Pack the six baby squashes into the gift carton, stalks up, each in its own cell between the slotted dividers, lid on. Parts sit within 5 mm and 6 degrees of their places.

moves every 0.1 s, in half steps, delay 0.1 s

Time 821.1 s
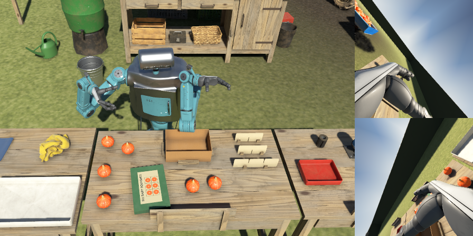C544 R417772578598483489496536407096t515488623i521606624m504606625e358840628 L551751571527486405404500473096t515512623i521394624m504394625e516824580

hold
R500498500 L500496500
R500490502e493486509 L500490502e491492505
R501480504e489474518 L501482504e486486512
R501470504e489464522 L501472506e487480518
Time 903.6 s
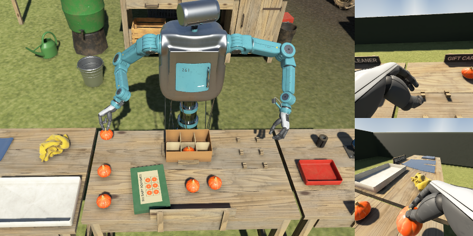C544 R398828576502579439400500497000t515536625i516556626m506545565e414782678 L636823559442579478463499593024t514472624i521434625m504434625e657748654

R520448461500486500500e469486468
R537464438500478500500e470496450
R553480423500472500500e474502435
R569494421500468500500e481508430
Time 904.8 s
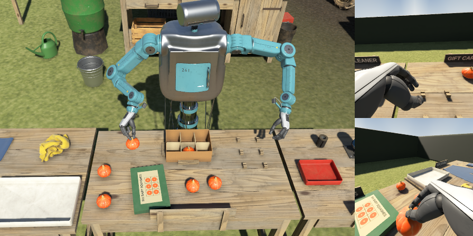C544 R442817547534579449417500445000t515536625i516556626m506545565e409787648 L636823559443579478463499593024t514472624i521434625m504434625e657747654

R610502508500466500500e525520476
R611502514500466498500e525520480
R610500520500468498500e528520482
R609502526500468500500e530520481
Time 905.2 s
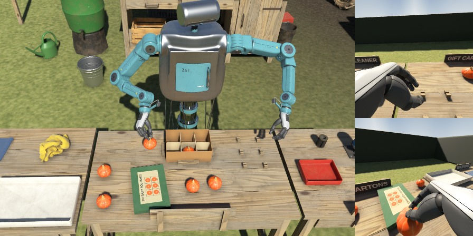C544 R466818548545579459432500426000t515536625i516556626m506545565e415792643 L636823559442579478463499593024t514472624i521434625m504434625e657747654

R608502530500466500500
R606502533500466498500
R606502535500466498500
R607502537500466500500e535520479
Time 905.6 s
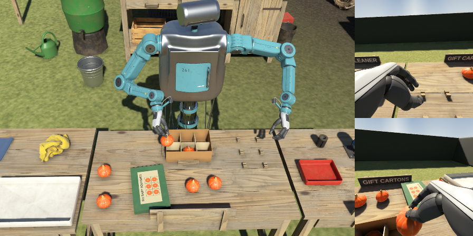C544 R489818555554579470452500413000t515536625i516556626m506545565e422796640 L636823559442579478463499593024t514472624i521434625m504434625e657747654

R605502539502466500500e537518476
R603502541502468500500e539516478
R603502541500468498500e543516477
R606502543500466498500e547516477
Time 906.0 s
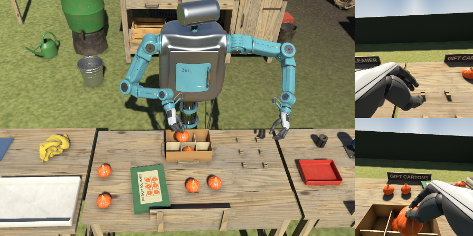C544 R511819564559579484474500404000t515536625i516556626m506545565e430801636 L636823559442579478463499593024t514472624i521434625m504434625e657747653

R603500541500466498500e549514474
R588500535500472500500e545510477
R571500530500478500500e537508480
R545500519500486500500
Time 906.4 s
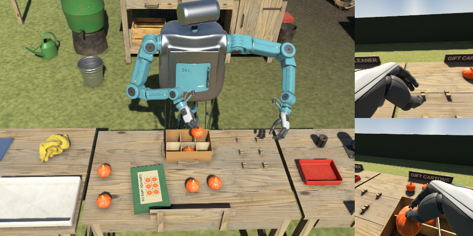C544 R532819573561579497496500400000t515536625i516556626m506545565e440804631 L636823559442579478463499593024t514472624i521434625m504434625e657747654

R522500509502492498500
R507500503
hold
hold
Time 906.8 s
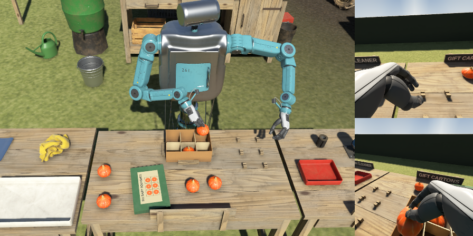C544 R538820576562579502503500400000t515536625i516556626m506545565e444804629 L636823559442579478463499593024t514472624i521434625m504434625e657747654

R500508498
R498522498
R498546498
R500564500
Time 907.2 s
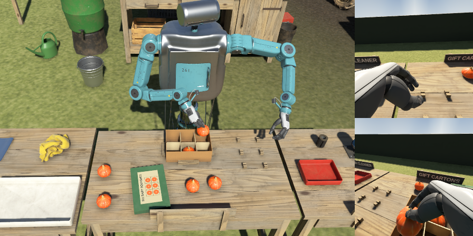C544 R538822576562579502503500400000t515536625i516556626m506545565e443804630 L636823559442579478463499593024t514472624i521434625m504434625e657747654

R500576500
R500578500e498502516
R498570502
R498554500
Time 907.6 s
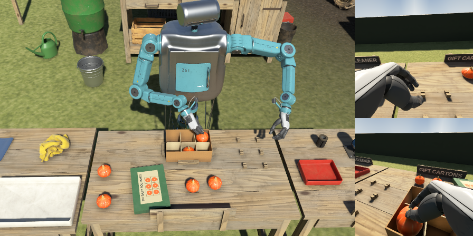C544 R538836575562579502503501400000t515536625i516556626m506545565e443805634 L636823559442579478463499593024t514472624i521434625m504434625e657747654

R500534500
R500516500
R500506500
hold
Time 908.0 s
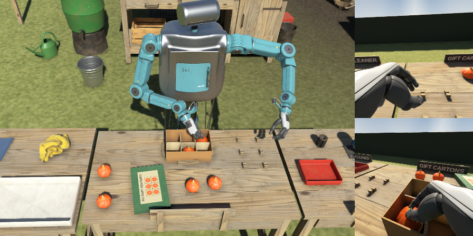C544 R538845576562578502503500400000t515536625i516556626m506545565e444806636 L636823559442579478463499593024t514472624i521434625m504434625e657747654

hold
Rt501499499i500502500m500500499
hold
Rt502499499
Rt502498499i500502500
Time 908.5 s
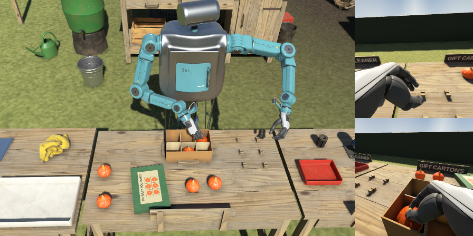C544 R538845576562578502503500400002t516535625i516557626m506545565e444806636 L636823559442579478463499593024t514472624i521434625m504434625e657748654

Rt501497500
Rt500495501
Rt498494501i499502500
Ri501502500
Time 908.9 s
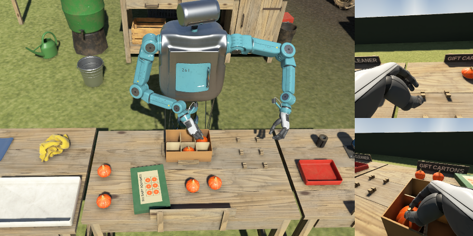C544 R538845576562579502503500400005t517532624i516559626m506545564e444806636 L636823559442579478463499593024t514472624i521434625m504434625e657748654

Rt498497500
Rt498498500i501502500
Ri501502500
Ri501502500
Rt500500499i501502500
Ri501502500 Lt500501500i500498501m500501500
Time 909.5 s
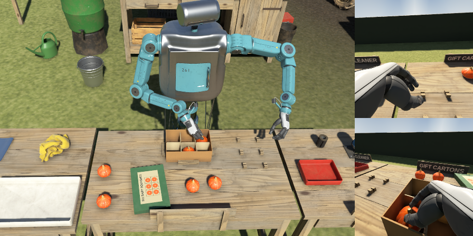C544 R538845576562579502503500400012t514527625i518562626m506545564e444806636 L636823559442579478463499593024t514472624i521434625m504434625e657747654

Ri501502500 Lt500510502i499488503m500508496
Ri501502500 Lt500523502i497474502m501519478
Ri501502500 Lt501531500i495470499m501520462
Ri501502500 Lt502530497i496473496m501515460
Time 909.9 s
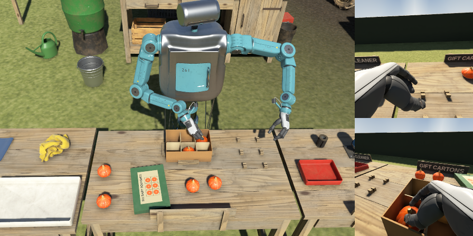C544 R538845576562579502503500400013t515527624i519564626m506545564e444806636 L636823559442579478463499593039t514486626i519416628m505448613e657747654

Ri501502500 Li498484496m500505472
Lt501512498i499491498m501502489
Ri501501500 Li499497499m501501494
Ri501500500 Lm501500496
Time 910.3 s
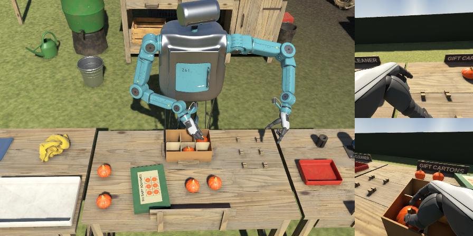C544 R538845576562579502503500400013t515527624i520566626m506545564e444806636 L636823559442579478463499593071t515511623i516394624m506457578e657747654

hold
R500494500i495500499m500499510 Lt500494501i500504501
R498484500t501503500i495498499m500499509 Lt500489501i500509501
R494466499t500501501i495500500m500499508 Lt500484501i500513501
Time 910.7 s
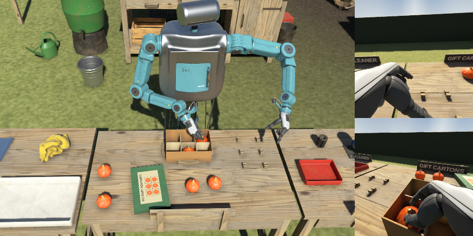C544 R538843576562579502503500400012t515528624i517566625m506543571e443805636 L636823559442579478463499593064t516507624i515400626m506457574e657747654

R488446498500502500500t501501500 Lt500486501
R471442492500506502500t501505499i500495499m500500499 Lt500487500i500509499
R447452486500512502500t500501500i500498500m500500501e464488499 Lt500487500i500510500
R424470479500520500500t500499500i500499500e451486509 Lt500487500i500511500
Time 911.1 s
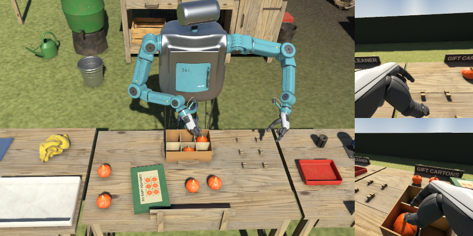C544 R532833574561579499498500400007t516531624i516563625m506543573e439804635 L636823559442579478463499593040t515490625i515414625m506457574e657748654

R405486472500526500500e445482522 Lt500489500i500512500
R394496469500528500500e446480528 Lt500491500i500512500
R392498468500530500500e446478530 Lt500492500i500512500
R392500466498530500500e450476528 Lt500491500i500511500
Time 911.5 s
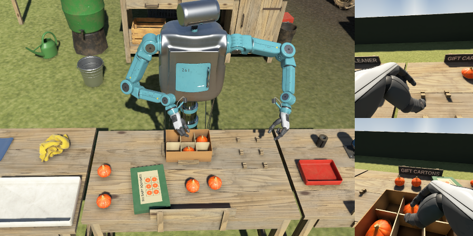C544 R514831568561579489482501402011t515529624i515565625m506543574e430801638 L636823559442579478463499593023t515479625i515426626m506457574e657747654

R392500466498530500500 Lt500496500i500506500
R392500468500530500500 Lt500496500i500504500
R392498468500530502500 Lt500498499i500503499
R392498468500530502500e464474516 Lt500494498i500507498m500500498
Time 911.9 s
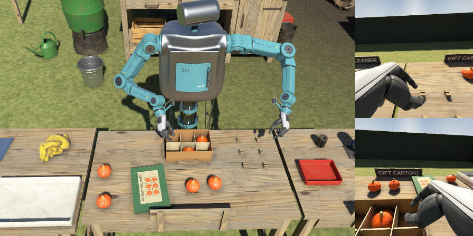C544 R491831560557579476461500408011t515528624i515565625m506543574e420796644 L636823559442579478463499593013t515473625i516434626m506457574e657748654

R392500466500530500500e465472511 Lt500499500i500502500m500499500
R392500466500530500500e469474511 Lt500497499i500504499m500500499
R392500468500530502500e475478510 Lt500494499i501505499m500500497
R392500468500530502500e479482505 Lt500501500i500497500m500500501
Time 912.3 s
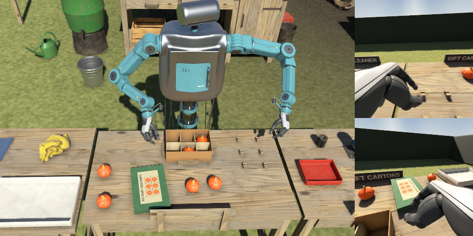C544 R468830553551579465443501418011t515528624i515565625m506543574e413790647 L636823559442579478463499593007t516470624i516439625m506457573e657748654

R394498465500530500500e482484503 Li499495501
R394500465500530500500e484484498
R394498467500530502500e487486496
R394498467500530502500e491490491
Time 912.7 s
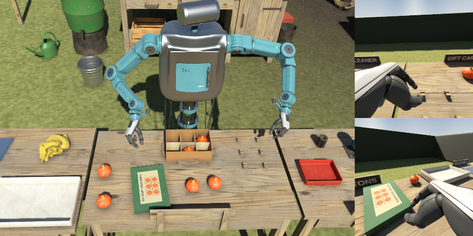C544 R443830544541579454425501434011t515528624i515565625m506543574e407785647 L636823559442579478463499593010t515471624i515436625m507456574e657747654

R394498465498530502500e494492489
R394504465498530500500e498496484
R394510467500532500500e501500480
R396516467500530502500
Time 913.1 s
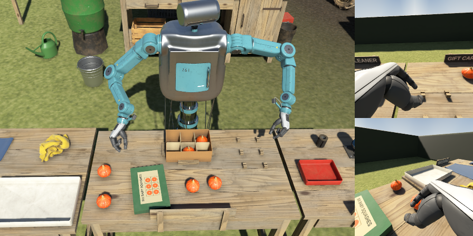C544 R423830537531579447414500449011t515528624i515565625m506543574e406784645 L636823559442579478463499593011t515471624i515436625m507456574e657747654

R402524468500530502500
R415528472500526500500
R434524480500520500500
R457516486500512502500
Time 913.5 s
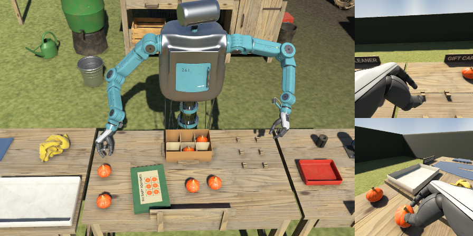C544 R402836530520579442405500468011t515528624i515565625m506543574e410786638 L636823559442579478463499593011t515471624i515436625m507456574e657747654

R481508493500506502500
R494504499
R500500500500502500500
hold
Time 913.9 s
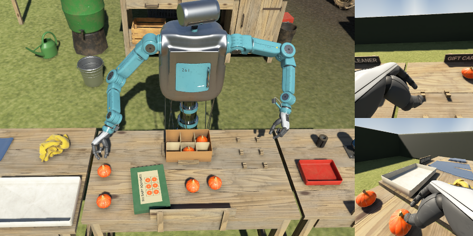C544 R399837529518579442404500471011t515528624i515565625m506543574e410787637 L636823559442579478463499593011t515471624i515436625m507456574e657747654

hold
hold
R503510491
R505522481
R506536471498500500500
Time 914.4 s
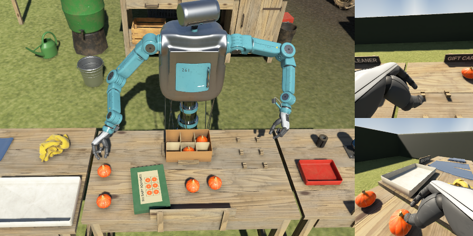C544 R399837529517579441404500472011t515528624i515565625m506543574e411788636 L636823559442579478463499593011t515471624i515436625m507456574e657747654

R507540465
R508534471e521510466
R506520483e511502478
R501508494500500500500
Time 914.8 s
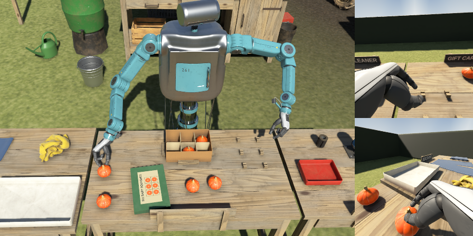C544 R401845522517579441404500471011t515528624i515565625m506543574e417791628 L636823559442579478463499593011t515471624i515436625m507456574e657747653

hold
hold
hold
R498500500t500502500i500497500
R496500501t500504500i500495500
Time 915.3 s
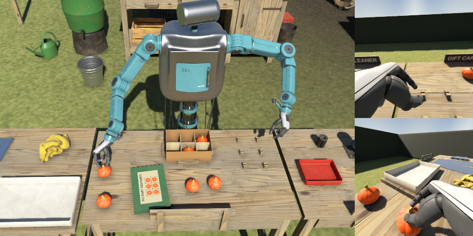C544 R401846522517579441404500471011t515528624i515565625m506543574e417791628 L636823559442579478463499593011t515471624i515436625m507456574e657747654

Rt500504500i500495500
R498500500t500504500i501495500
Rt500504500i501495500
Rt500504500i501495500
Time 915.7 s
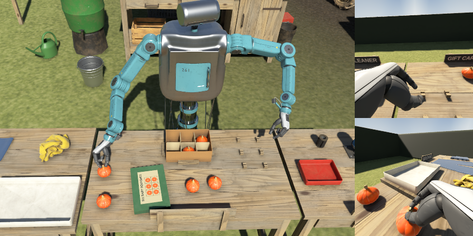C544 R401846522517579441404500471004t515533624i516559626m506543574e417791628 L636823559442579478463499593011t515471624i515436625m507456574e657747654

Rt500504500i500495500
Rt500499500i501494500
Rt500503499i500496498m500500499
Rt500507498i501493497m500500497
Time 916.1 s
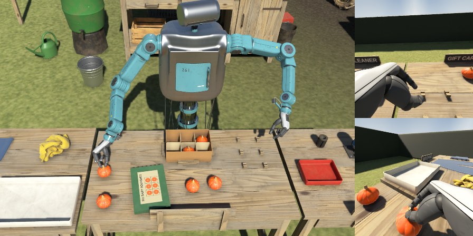C544 R401846522517579441404500471000t515534625i516555626m506543574e417791628 L636823559442579478463499593011t515471624i515436625m507456574e657747654

R500496500i501495497
R500488500t501509498i501494498m500500497
R500472500i501493498m500500497
R500454500m500500497
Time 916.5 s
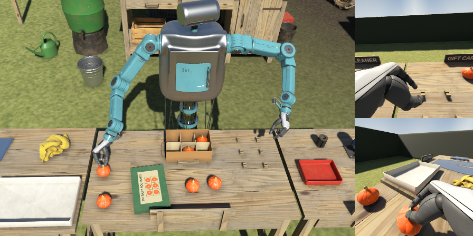C544 R401844522517579441404500471000t515536624i516555626m506543571e417790628 L636823559442579478463499593011t515471624i515436625m507456574e657747654

R500438500t501507498m500500497
R500430500
R502428500m500500497
R502428500e470472502
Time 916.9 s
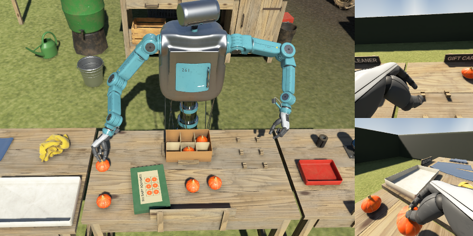C544 R401832522517579441404500472000t515536624i516555626m506543568e413787630 L636823559442579478463499593011t515471624i515436625m507456574e657747654

R512432502500496500500
R529440506500492500500m500501498
R554458512500486500500
R580476518500482500500
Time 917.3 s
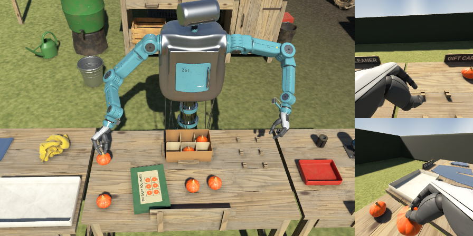C544 R405819523519579441405499468000t515536624i516555626m507544565e407782631 L636823559442579478463499593011t515471624i515436625m507456574e657747654

R599490524500478498500
R609498524500476498500e506510513
R611502524500474500500e509512509
R611502524500474500500e515516504
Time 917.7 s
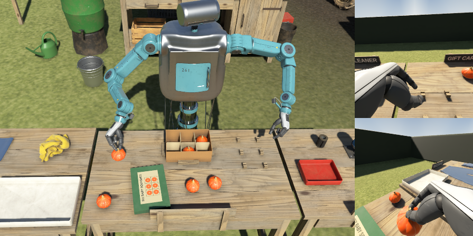C544 R426817528528579445411500454000t515536624i516555626m507545565e408784634 L636823559442579478463499593011t515471624i515436625m507456574e657747654

R611504524500476500500e518520501
R611504524500476500500
R609502524500476500500
R611502524502474498500
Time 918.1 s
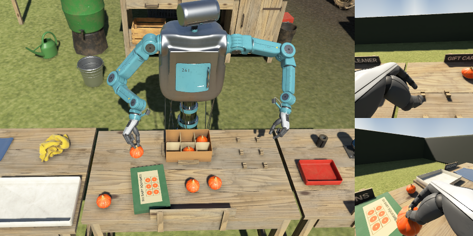C544 R449817533537579451421499439000t515536624i516555626m507545565e412788634 L636823559442579478463499593011t515471624i515436625m507456574e657747654

R611502524502474498500e530522487
R611502524500476500500e532520485
R611502524500476500500
R611502524500474500500
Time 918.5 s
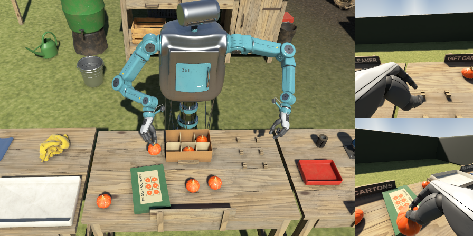C544 R472818539545579458433500426000t515536624i516555626m507545565e419793632 L636823559442579478463499593011t515471624i515436625m507456574e657747653

R611502524500474498500
R611502524500476498500e548522481
R611502524500476500500e549520476
R611502524500476500500e551518476
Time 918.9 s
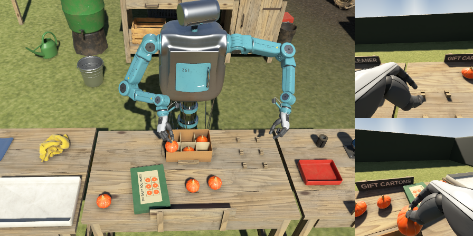C544 R496819544552579467447500415000t515536624i516555626m507545565e429798629 L636823559442579478463499593011t515471624i515436625m507456574e657747654

R611502524500476500500e555516478
R611502524500474500500e557514477
R609502524500474500500e559512477
R607502522502476498500e559508477
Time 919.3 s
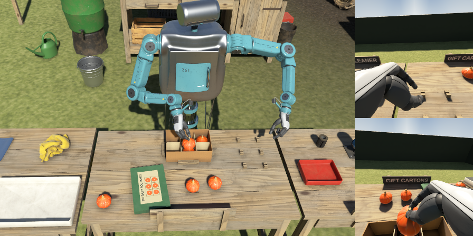C544 R522819551557579478465499406000t515536624i516555626m507545565e443802623 L636823559442579478463499593011t515471624i515436625m507456574e657747654

R594502520502480498500e554504480
R573500515500484500500e542502484
R544500510500490500500
R521498505
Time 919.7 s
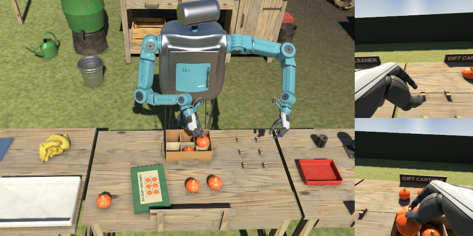C544 R537820554559579485476500403000t515536624i516555626m507545565e452803620 L636823559442579478463499593011t515471624i515436625m507456574e657747654

hold
R500500500t502507498
hold
hold
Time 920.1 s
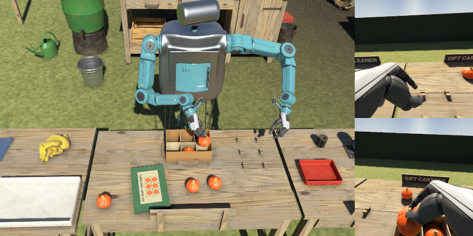C544 R538820555560579486476500403000t515536624i516555626m507545565e453803620 L636823559442579478463499593011t515471624i515436625m507456574e657747654

hold
R500510500
R500522500
R500544500
